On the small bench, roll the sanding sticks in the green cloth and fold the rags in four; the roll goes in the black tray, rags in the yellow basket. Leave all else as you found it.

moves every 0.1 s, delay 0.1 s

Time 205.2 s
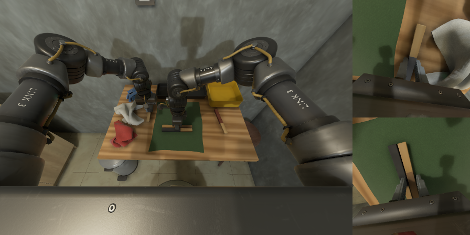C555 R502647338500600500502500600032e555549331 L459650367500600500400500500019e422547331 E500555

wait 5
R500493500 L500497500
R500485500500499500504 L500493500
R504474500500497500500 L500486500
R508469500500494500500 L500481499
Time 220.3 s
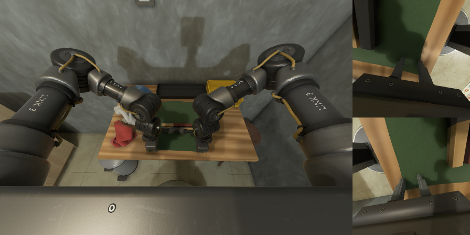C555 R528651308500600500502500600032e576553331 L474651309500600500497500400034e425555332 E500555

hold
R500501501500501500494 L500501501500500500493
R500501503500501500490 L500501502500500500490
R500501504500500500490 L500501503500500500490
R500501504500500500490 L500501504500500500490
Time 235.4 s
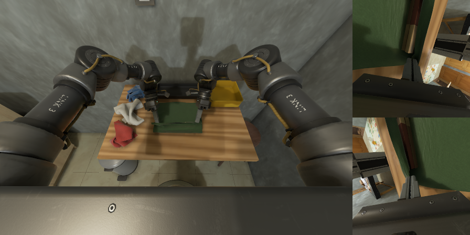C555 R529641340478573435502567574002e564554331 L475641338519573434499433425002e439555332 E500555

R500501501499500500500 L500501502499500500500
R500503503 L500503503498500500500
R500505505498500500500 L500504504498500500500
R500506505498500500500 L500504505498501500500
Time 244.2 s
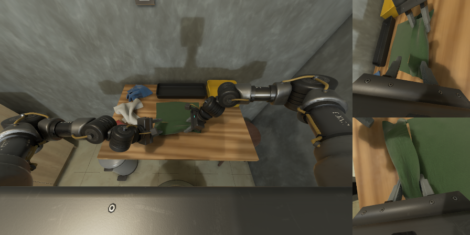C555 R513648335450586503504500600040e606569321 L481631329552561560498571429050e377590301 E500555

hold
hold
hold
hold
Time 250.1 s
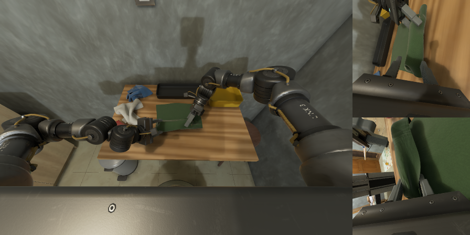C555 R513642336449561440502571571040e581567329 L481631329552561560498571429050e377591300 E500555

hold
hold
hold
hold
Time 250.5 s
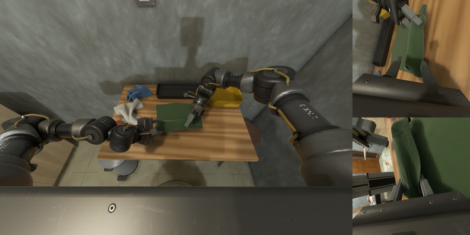C555 R513642336449561440502571571040e581567329 L481631329552561560498571429050e377591300 E500555

hold
hold
hold
hold
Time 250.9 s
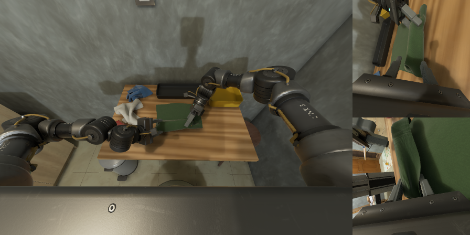C555 R513642336449561440502571571040e581567329 L481631329552561560498571429050e377591300 E500555

hold
hold
hold
hold
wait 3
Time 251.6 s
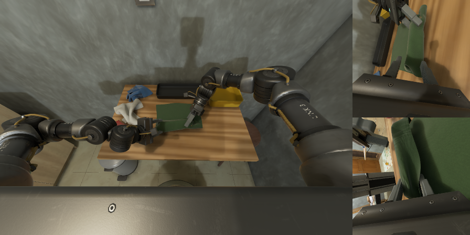C555 R513642336449561440502571571040e581567329 L481631329552561560498571429050e377591300 E500555

hold
hold
hold
hold
hold
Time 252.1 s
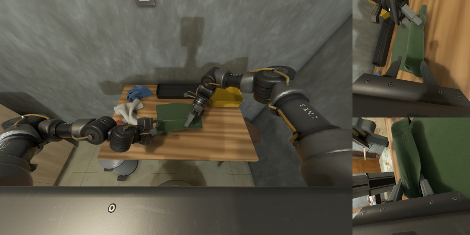C555 R513642336449561440502571571040e581567329 L481631329552561560498571429050e377591300 E500555

hold
hold
hold
hold
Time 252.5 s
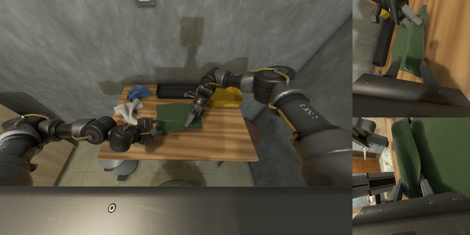C555 R513642336449561440502571571040e581567329 L481631329552561560498571429050e377591300 E500555

hold
hold
hold
hold
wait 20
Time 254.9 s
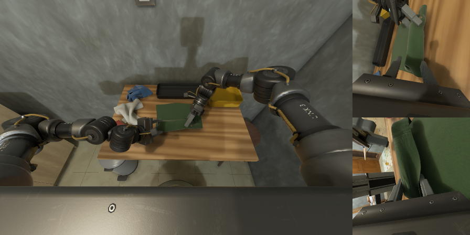C555 R513642336449561440502571571040e581567329 L481631329552561560498571429050e377591300 E500555

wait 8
R500498498 L500499500500500500538
R500496498 L501499501
R500493497 L502498502
R500491497 L503497503
R501491496 L503496503
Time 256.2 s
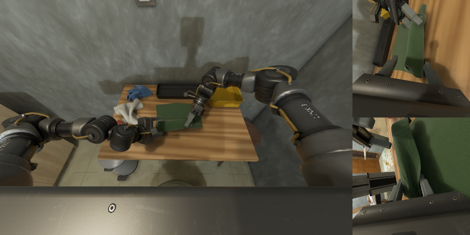C555 R513641335449562440502570571040e582567329 L482631329552561560498571429077e377591301 E500555

R500491496 L503497502
R500493497 L503498502
R500495498 Le505492507
L502501502
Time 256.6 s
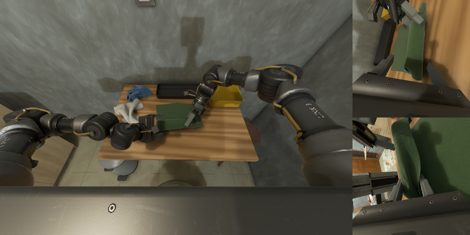C555 R513638334449562440502571571040e584565329 L483630330552561560498571429088e379588304 E500555

L503503504
L506507507
L508510509
L510512511
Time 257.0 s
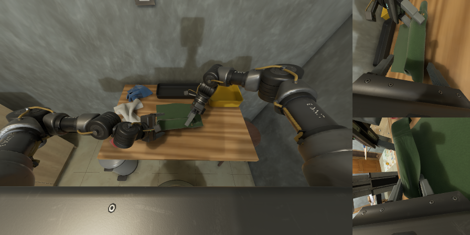C555 R513637334449562440502571571040e584565328 L485632332552561560498570429088e380588305 E500555

L511512512
L510511512
L509510510
L506507507
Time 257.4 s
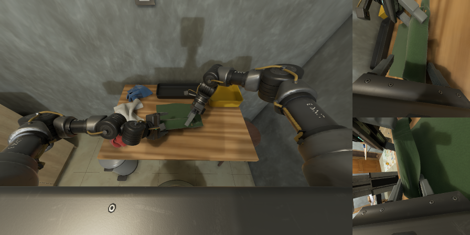C555 R513637334449562440502571571040e584565328 L489637337552561560498570429088e384594304 E500555

L504504504
hold
hold
L500500500
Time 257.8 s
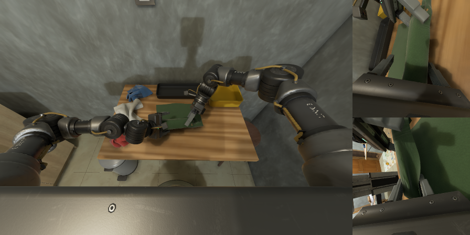C555 R513637334449561440502571571040e584565328 L490638339552561560498570429088e385595304 E500555

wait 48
L500500500500500500484
hold
hold
hold
L500500499500500500484
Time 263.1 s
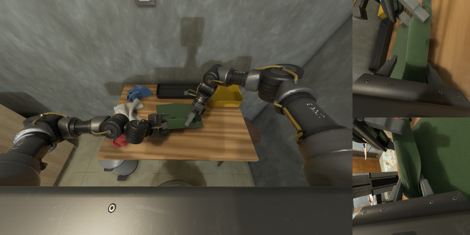C555 R513637334449561440502571571040e584565328 L490638339552561560498570429072e385595304 E500555

hold
hold
hold
L500500500500500500486
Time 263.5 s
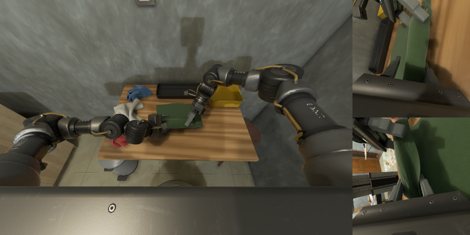C555 R513637334449561440502571571040e584565328 L490638338552561560498570429056e385596304 E500555

hold
R500499499499499501500
hold
L500500500500499500488
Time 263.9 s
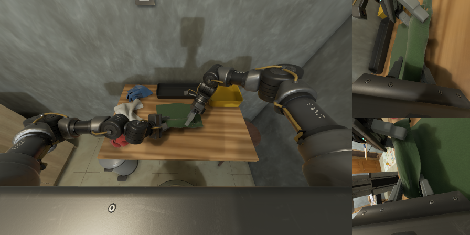C555 R513637334448561440502571571040e584565328 L490638338552561560498570429042e385596304 E500555

hold
hold
L500499501501500500500
L500499501501500500490
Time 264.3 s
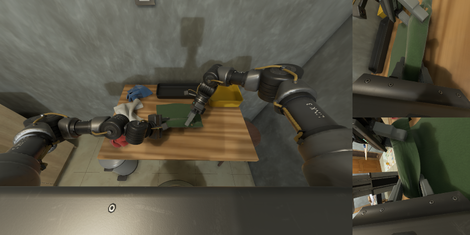C555 R514637335449561440502571571040e584565329 L490638338551561560499570429034e385596304 E500555

L500499501500500500490
L501499501500500500490
L503499501500500499490
L504499500500500499490
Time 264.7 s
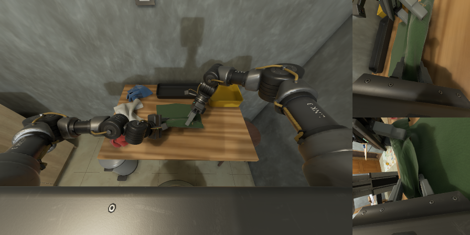C555 R514637335449562440503571571040e585565329 L489638338551562560497571429032e385595304 E500555

hold
hold
L503498501
hold
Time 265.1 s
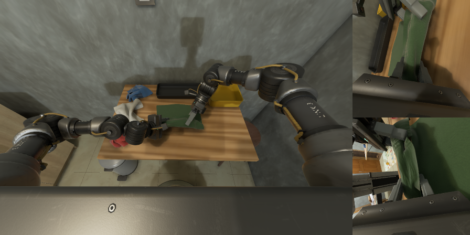C555 R514637335449561440502571570040e584564329 L490639338551562560499570429032e385596304 E500555

hold
hold
hold
hold
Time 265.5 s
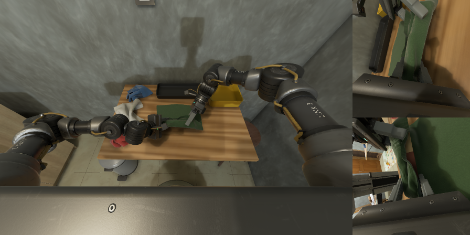C555 R514637335449561440502571570040e584565329 L489638339551562560498571429032e385595305 E500555

hold
hold
hold
hold
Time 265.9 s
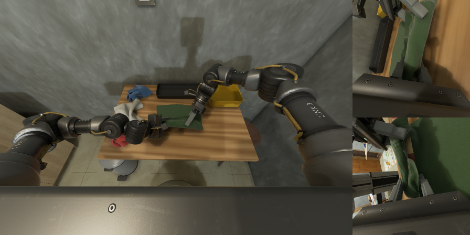C555 R514637335449561440502571570040e584565329 L490638339551562560497571429032e385595305 E500555

hold
hold
hold
hold
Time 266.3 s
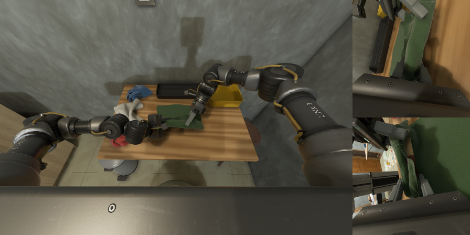C555 R514637335449561440502571570040e584565329 L489638339551562560497571429032e385595305 E500555

hold
R498502498
hold
hold
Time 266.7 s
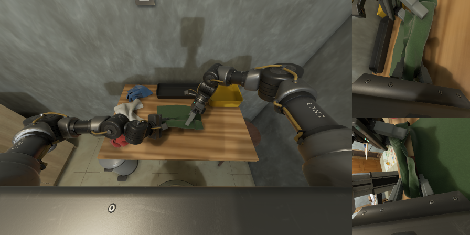C555 R514637335449561440502571570040e584565329 L489638339551562560497571429032e385595305 E500555

hold
hold
hold
hold
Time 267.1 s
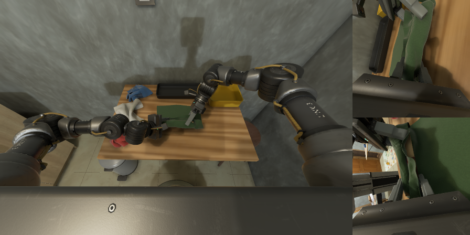C555 R514637335449561440502571570040e584565329 L490638338551562560498571429032e385596304 E500555

hold
hold
hold
hold
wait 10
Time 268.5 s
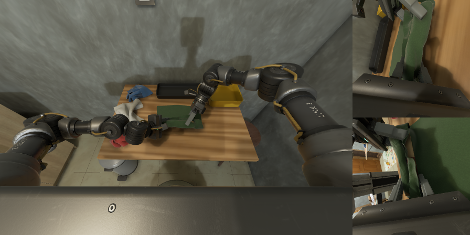C555 R514637335449561440502571570040e584565329 L490638338551562560498571429032e385596304 E500555

hold
hold
hold
hold
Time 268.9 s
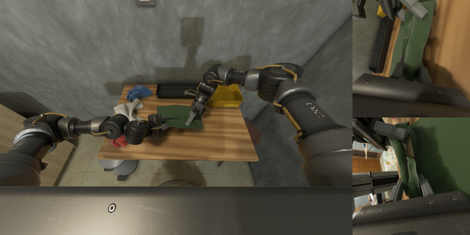C555 R514637335449561440502571570040e584565329 L489638338551562560497571429032e385596304 E500555

hold
hold
hold
hold
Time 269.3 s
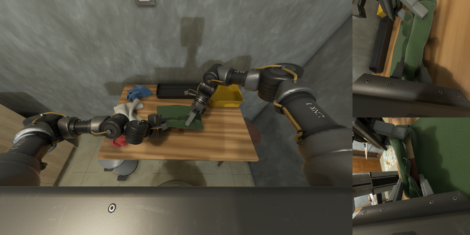C555 R514637335449561440502571570040e584565329 L489638338551562560497571429032e385595305 E500555

hold
hold
hold
hold
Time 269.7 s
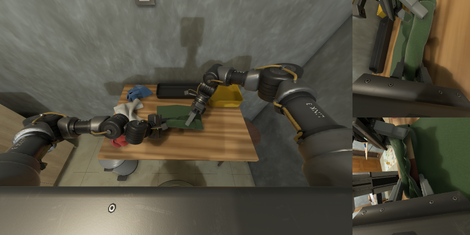C555 R514637335449561439501571570040e584565329 L490638338551562560497571429032e385595305 E500555

hold
hold
hold
hold
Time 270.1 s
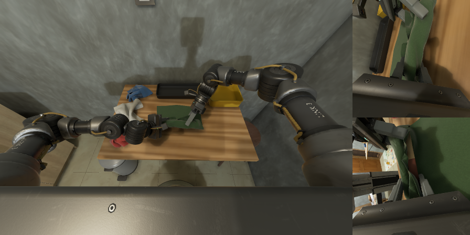C555 R514637335449561439501571570040e584565329 L489638339551562560497571430031e385595304 E500555

hold
hold
hold
hold
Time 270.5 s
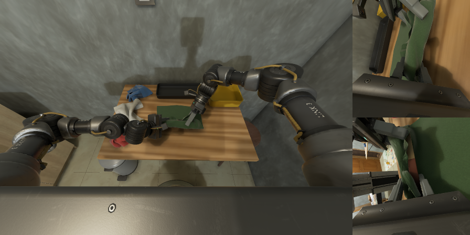C555 R514637335449561439501571570040e584565329 L490638338551562560497571430031e385595304 E500555

hold
hold
hold
hold
hold
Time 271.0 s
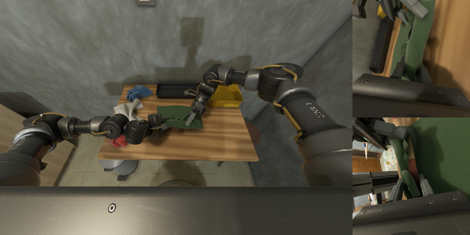C555 R514637335449561439501571570040e584565329 L490638339551562560497571430032e385595304 E500555

hold
hold
hold
hold
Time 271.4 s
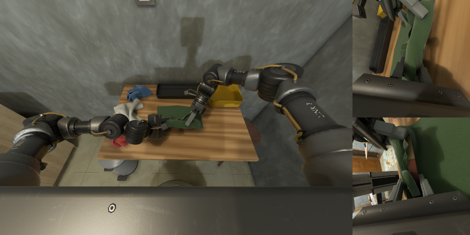C555 R514637335449561439501571570040e584565329 L490638339551562560497571430032e385595304 E500555

hold
hold
hold
hold
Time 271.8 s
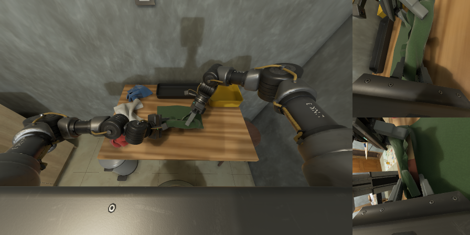C555 R514637335449561439501571570040e584565329 L490638338551562560497571430032e385595304 E500555

hold
hold
L503500499500499498516
R498501499500501500500 L503501498
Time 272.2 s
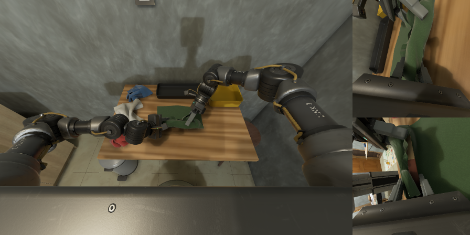C555 R514637335449561439501571570040e584565329 L490638338551562560497571430032e385596304 E500555

hold
L502500500499500499500
R500499499500499501500 L502501500
L504501500
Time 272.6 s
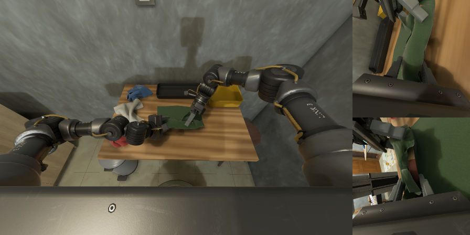C555 R514638335449562441503571571040e585565328 L490638338551561560499571430047e386597304 E500555

L507501500
R500499499499498502500 L510500500
L512500501
L511501501
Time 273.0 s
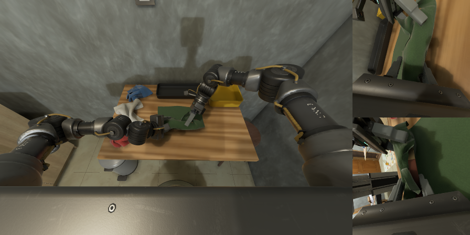C555 R513637334449561440502571571040e584565329 L493639338551561560499571429047e389598305 E500555

L508501501
L504500500
hold
hold
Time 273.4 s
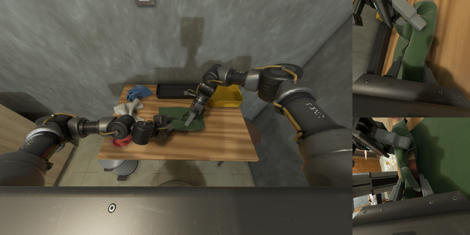C555 R513637334449561440501571571040e584565329 L496639338551561560499570429047e391599306 E500555

hold
L501500500500500500495
hold
hold
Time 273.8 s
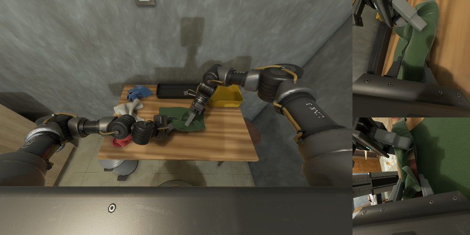C555 R513637334449561440501571571040e584565329 L496639338551561560499571429047e391598306 E500555

L500500500500500500497
R500499500500500500500
hold
L500500499500500500495
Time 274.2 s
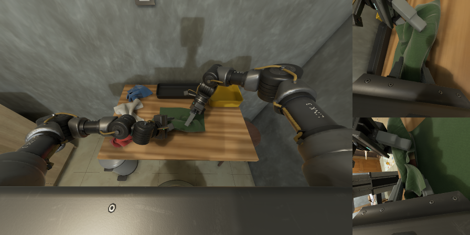C555 R513637334449561440501571571040e584565329 L496639338551561560499570429040e392599307 E500555

hold
L500499500500500500495
hold
hold
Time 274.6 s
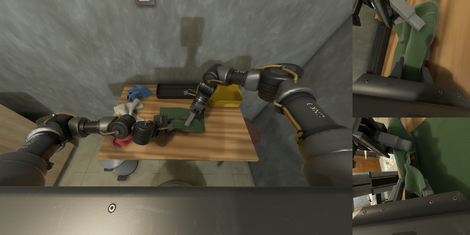C555 R513637335449561440501571571040e584565329 L496639338551562560498570429036e392598307 E500555

R500501499
L500498500
hold
L500499500501500499495
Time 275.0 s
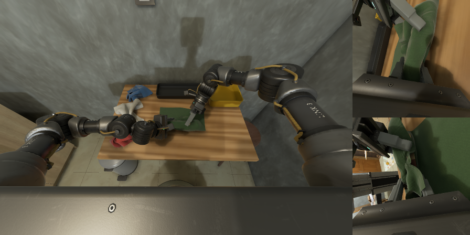C555 R514637334449561440501571571040e584565329 L496639338551562560498570429035e392598307 E500555

hold
hold
L500498500500499500500
hold
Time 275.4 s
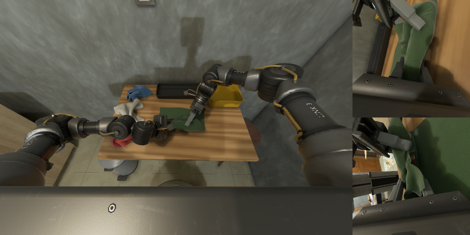C555 R514637334449561440501571571040e584565329 L496639338552561560498571429034e391599306 E500555

hold
hold
hold
R500500499500501500520
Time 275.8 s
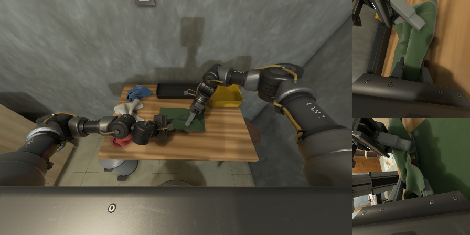C555 R513637334449561440501571571040e584565329 L496639338551562560498570429034e391598307 E500555

L501499501
L501499501500500499505
R499500500
L499500500500500500500
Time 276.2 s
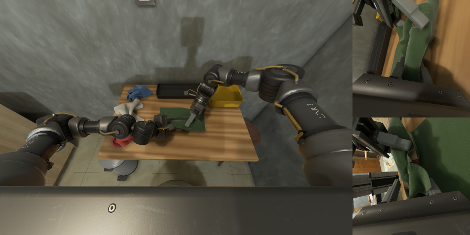C555 R514637334448561440502571571060e585565328 L496639338551561560498571429033e391598307 E500555

hold
R501499501
R504497503
R507493506
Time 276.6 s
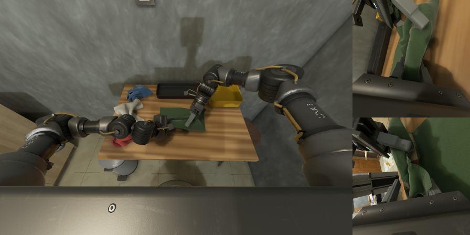C555 R513637334448561440502571571060e584565328 L496639339551561560498571429033e391598307 E500555

R510489510
R512487512 L500500499
R513486514
R513486514
